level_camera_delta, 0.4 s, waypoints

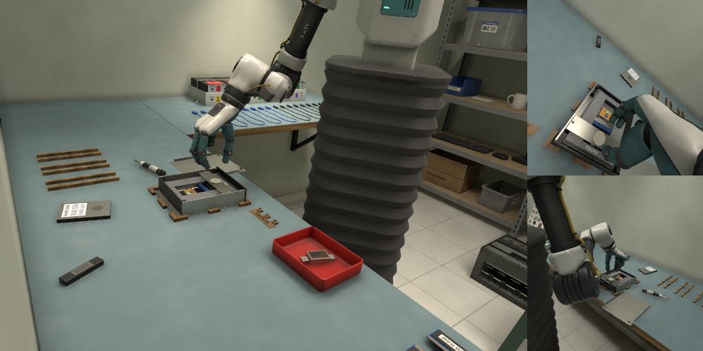R -84 335 843, 7 100 4, -83 8 -56, 37, tips 15 20 125, 24 73 126, 6 72 125, -10 40 66, -21 39 60. Base. Camera 1226, 4 40 92, 100 -9 0

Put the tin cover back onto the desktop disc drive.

R515499463476447507487t500506500i500494500m501495500l500500500 B500500500
